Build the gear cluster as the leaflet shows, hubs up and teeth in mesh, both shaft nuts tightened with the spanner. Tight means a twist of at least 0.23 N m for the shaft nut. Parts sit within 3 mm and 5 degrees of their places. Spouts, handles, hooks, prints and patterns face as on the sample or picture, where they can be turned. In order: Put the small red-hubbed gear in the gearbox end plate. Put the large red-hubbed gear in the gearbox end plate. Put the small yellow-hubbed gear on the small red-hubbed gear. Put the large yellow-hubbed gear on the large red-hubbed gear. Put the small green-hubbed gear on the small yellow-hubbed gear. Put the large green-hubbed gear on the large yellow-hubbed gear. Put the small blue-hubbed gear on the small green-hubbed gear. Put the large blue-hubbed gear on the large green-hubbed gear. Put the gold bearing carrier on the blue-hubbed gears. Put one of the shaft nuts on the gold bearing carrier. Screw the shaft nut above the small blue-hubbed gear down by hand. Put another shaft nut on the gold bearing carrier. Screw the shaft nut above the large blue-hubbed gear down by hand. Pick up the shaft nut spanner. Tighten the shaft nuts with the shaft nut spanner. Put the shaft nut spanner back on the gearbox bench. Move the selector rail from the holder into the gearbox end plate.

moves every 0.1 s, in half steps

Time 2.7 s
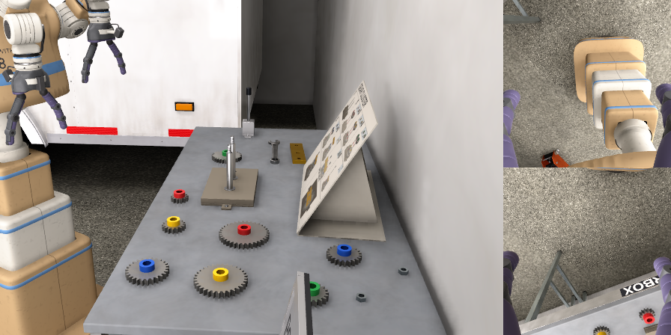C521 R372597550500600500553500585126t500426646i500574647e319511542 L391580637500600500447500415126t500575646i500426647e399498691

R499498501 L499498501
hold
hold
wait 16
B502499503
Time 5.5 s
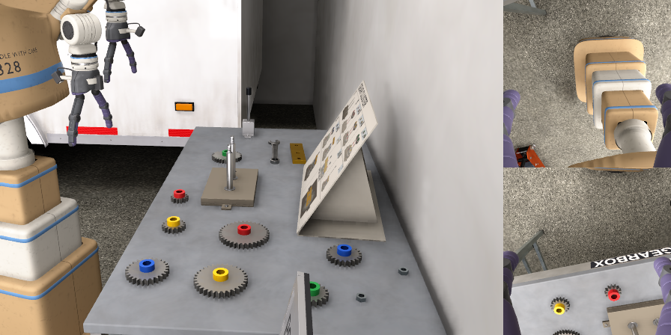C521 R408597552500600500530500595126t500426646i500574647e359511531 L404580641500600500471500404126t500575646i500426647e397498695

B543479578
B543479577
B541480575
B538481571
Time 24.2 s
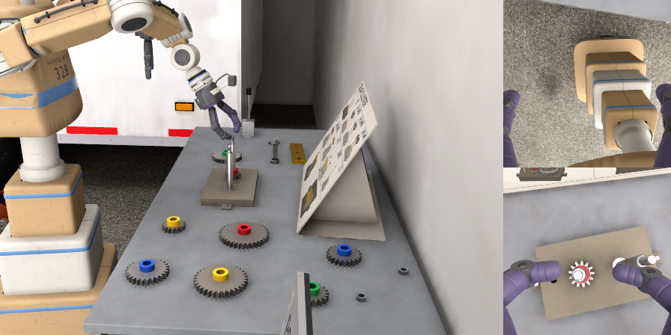C521 R488606576552583483468501405043t500470630i500530631e430524545 L421580654500600500512500401126t500575646i500426647e393498700

R506464415500518503500
R508492398500520503500
R511508395500520500500
R509518396500518500500
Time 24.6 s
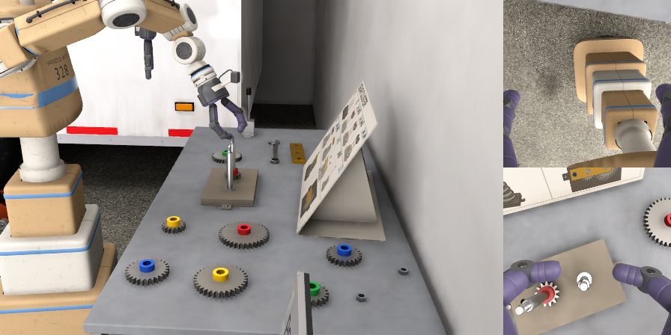C521 R490602556549584476455501411043t500470630i500530631e430522532 L421580654500600500512500401126t500575646i500426647e393498700

R508524398499518501500
R508528401500518500500
R510532399500520500500e497522456
R508534401500520500500
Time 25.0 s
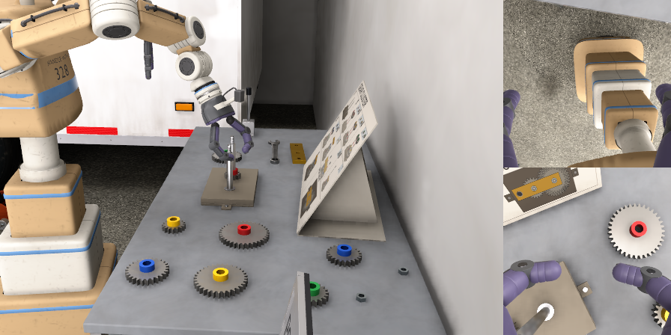C521 R492609535544585470444501417043t500470630i500530631e429526521 L421580653500600500512500401126t500575646i500426647e393498700

R508538404499520499500
R507546408499518499500e502548463
R507554413500518500500e502554469
R506564423500518500500e503566476
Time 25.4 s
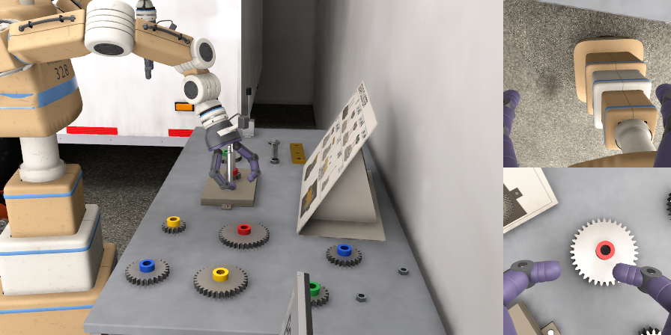C521 R494619515540585464433500426043t500470630i500530631e428534512 L421580653500600500512500401126t500575646i500426647e393498700

R504572440500518500500e507568493
R502566463500514500500
R500550486499508499500
R497528497
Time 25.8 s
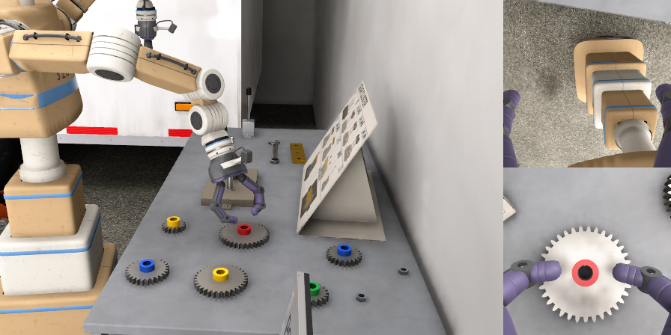C521 R495633506535585460425500433043t500470630i500530631e430545512 L421580653500600500512500401126t500575646i500426647e393498700

R496510502
hold
hold
hold
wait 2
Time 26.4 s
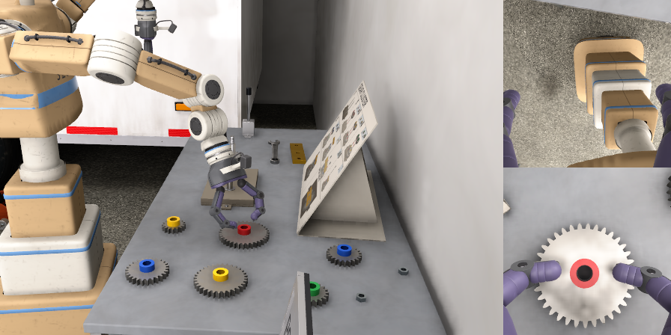C521 R495635506536585460425500433043t500470630i500530631e430546512 L421580653500600500512500401126t500575646i500426647e393498700

R496494504
hold
hold
hold
R499510501t500506500i500495500
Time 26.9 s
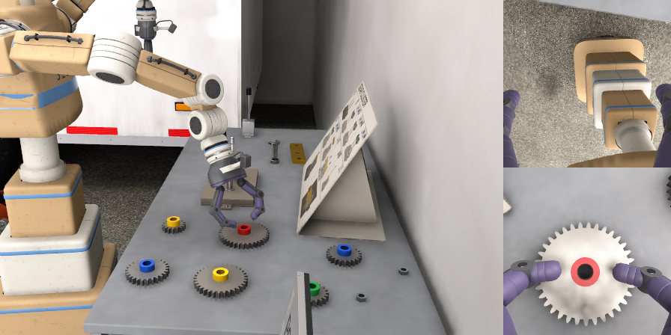C521 R495635506536584460425500433043t500470630i500530631e430546512 L421580653500600500512500401126t500575646i500426647e393498700

R500524503
R497526503t500505500i500495500
R497522503501500501500t500503500i500495500
R497510500i500495500
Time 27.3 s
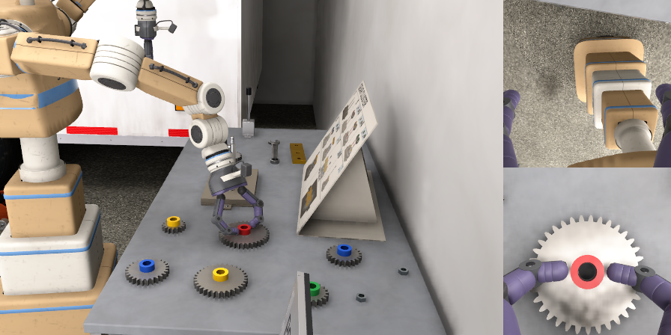C521 R496640506535585460425500434031t500476630i500524630e430550514 L421580653500600500512500401126t500575646i500426647e393498700

R496502502500500500500t500497500i500495500
Ri500496501
Rt500501500i500497499
Rt500507498i500490496
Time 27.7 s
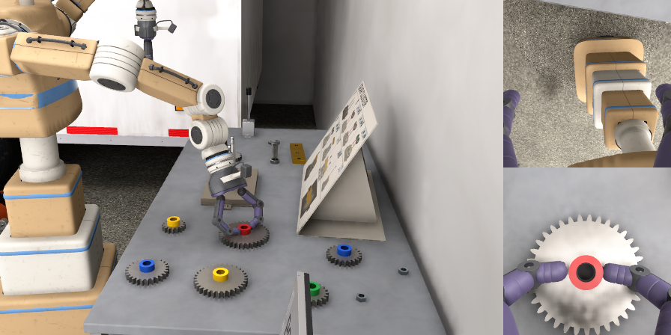C521 R495640506535585460425500434028t500475629i500520630e431550514 L421580653500600500512500401126t500575646i500426647e393498700

Rt500513495i500483491
Rt500512495i500481490
Rt500512495i500480490
R497498503
R497488503
R497472503500498500500i500479489
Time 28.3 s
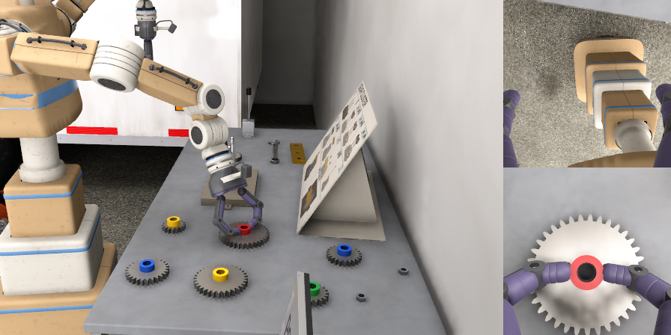C521 R495640506535585461425500433023t500479629i500519629e430550514 L421580653500600500512500401126t500575646i500426647e393498700

R497444509500486500500
R494416519500472500500t500515492i500479488
R488404539500460500500
R488406554500452500500t500508499i500492499
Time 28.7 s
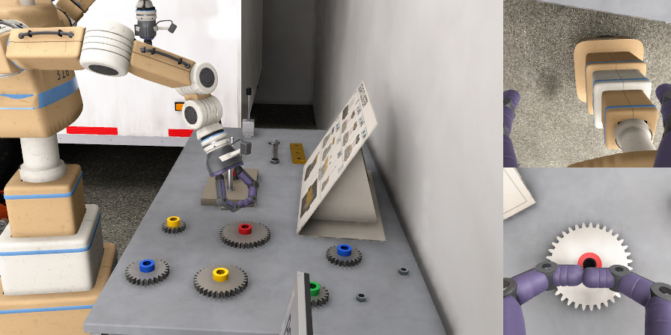C521 R495626510542585467438500421000t500489624i500503622e427540507 L421580653500600500512500401126t500575646i500426647e393498701

R487414567500450500500t500497506i500504509
R489448547500468500500t500498505i500503508
Rt500501503i500500505
R499496504t500505501i500499502
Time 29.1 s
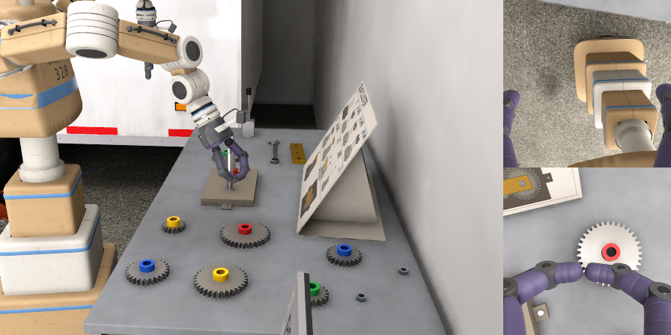C521 R493615519549585478459500409000t500489630i500506630e423533502 L421580653500600500512500401126t500575646i500426647e393498700

Rt500505500
Rt500505500
Rt500500499i500498498
Rt500493500i500505499
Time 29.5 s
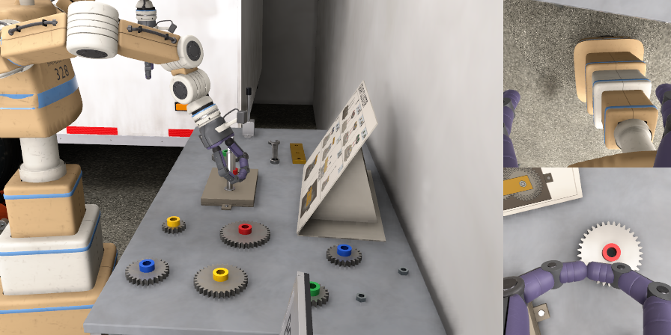C521 R493615520548585478458500409000t500492631i500506631e423532502 L421580653500600500512500401126t500575646i500426647e393498700

Rt500484500i500517500
Rt500480500i500523500
hold
hold
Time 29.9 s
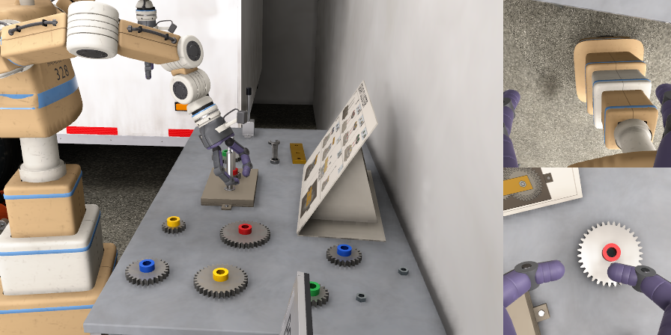C521 R493615520548585478458500409039t500471630i500527631e423533502 L421580653500600500512500401126t500575646i500426647e393498700

hold
hold
R499500499
R500510489500504500500
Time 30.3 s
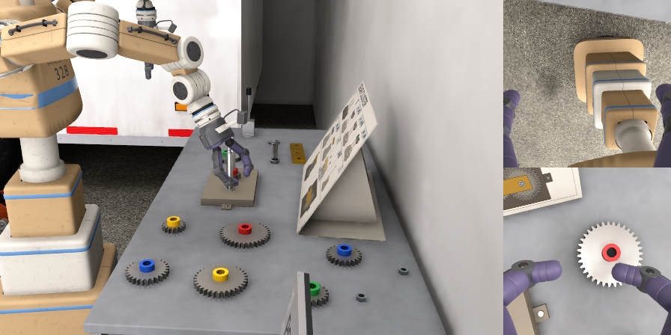C521 R494616519548585478458500409042t500470630i500529631e423533502 L421580653500600500512500401126t500575646i500426647e393498700

R501524473500508500500
R504542457500512500500
R507554449499514499500e505548494
R506562453499516499500e510554501
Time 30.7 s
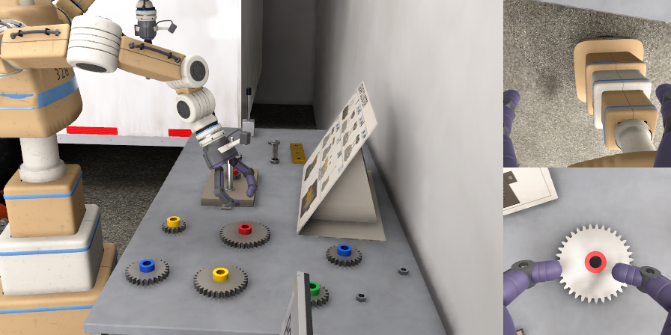C521 R495626510546585473450500413042t500470630i500529631e424539501 L421580653500600500512500401126t500575646i500426647e393498700

R503560467500514500500e509548508
R501546484500508500500
R498530496
R496512502
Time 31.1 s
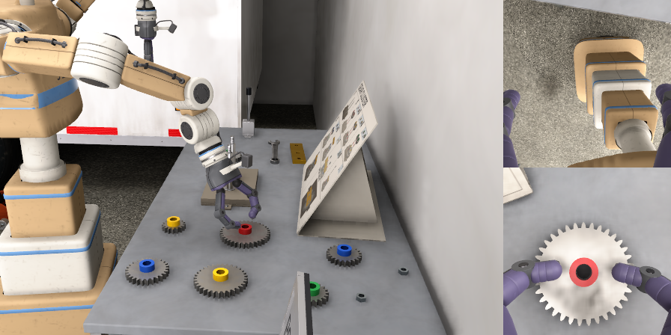C521 R496635506544585471445500416042t500470630i500529631e425546502 L421580653500600500512500401126t500575646i500426647e393498700

hold
hold
hold
R499508501500502500500t500508500i500495500
R500520503
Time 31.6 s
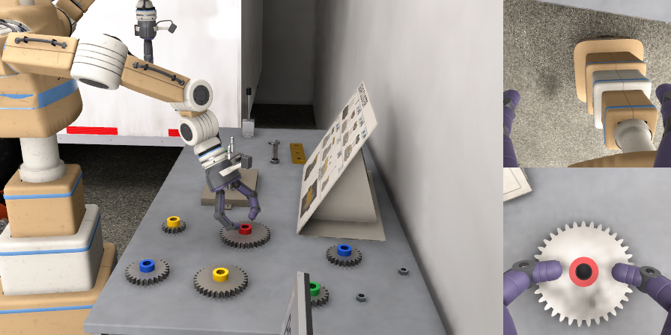C521 R496636506544585471445500416039t500472630i500528631e425547503 L421580653500600500512500401126t500575646i500426647e393498700

R499524504i500495500
R499518504i500495500
R497510503t500496500i500495500
R496502502i500495500
